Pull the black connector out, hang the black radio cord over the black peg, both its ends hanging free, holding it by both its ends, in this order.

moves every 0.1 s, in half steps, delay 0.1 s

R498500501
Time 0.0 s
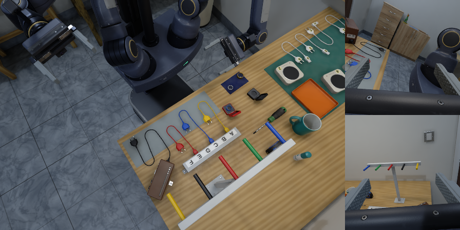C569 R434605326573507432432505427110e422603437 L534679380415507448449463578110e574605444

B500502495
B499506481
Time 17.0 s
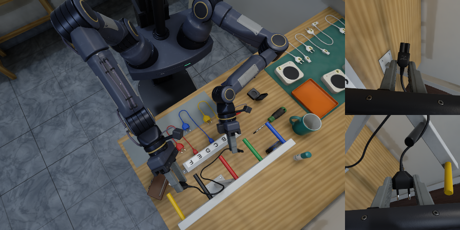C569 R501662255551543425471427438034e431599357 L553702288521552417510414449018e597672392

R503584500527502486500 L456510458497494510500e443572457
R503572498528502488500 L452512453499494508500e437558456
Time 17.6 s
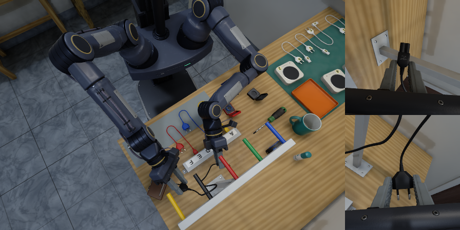C569 R502686254557555439461453421034e424613342 L539706273521553418521416451018e581687379

R504562499528500488500 L450510452499496508500
R506560501528498488500 L453510454499496508500
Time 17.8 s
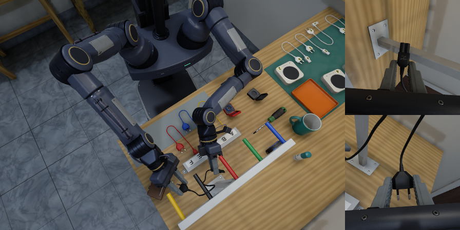C569 R502693253560559445459463416034e421620338 L533707268521554418524416451018e574687375

R506560501528498488500 L453510454499496506500
R506552501525500490500 L459510463499496506500
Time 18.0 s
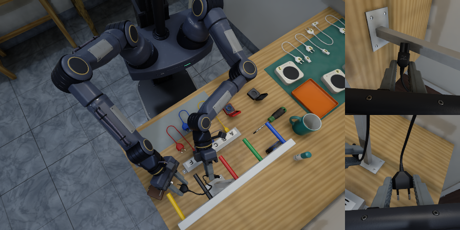C569 R503699253563561452458475413034e419627334 L528709262521554418527417452018e568686371

R504540502517500493500 L469506473
R502526503510500498500 L485502486500498503500
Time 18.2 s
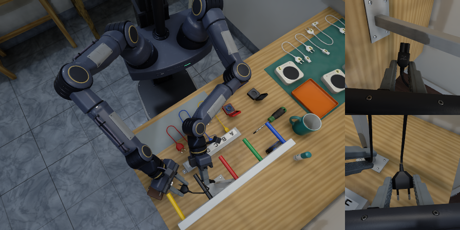C569 R504704253566562457457483411035e418633332 L524710258521554419529417452018e561685368

R502512503
hold
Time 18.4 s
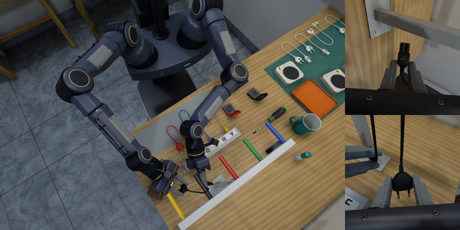C569 R504706253567562459457487411034e417636330 L523710257521554419530417453018e558685367

L502500503
hold
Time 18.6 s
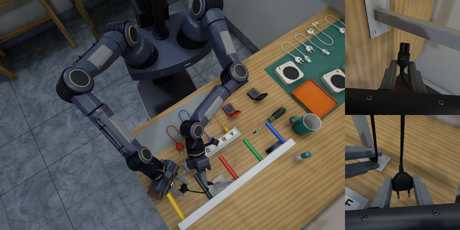C569 R504706253567562459457487411034e417636330 L523710257521554419530417453018e558685367

hold
hold
L504498502
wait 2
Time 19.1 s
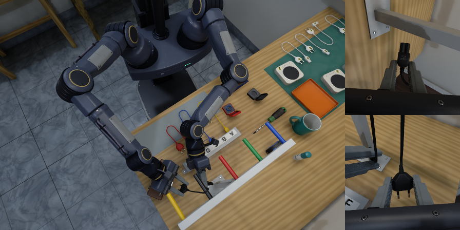C569 R504706253567562459457487411034e417636330 L523710257521554419530417453018e558685367

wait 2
R498502501500500503536 L501498502500500500537
hold
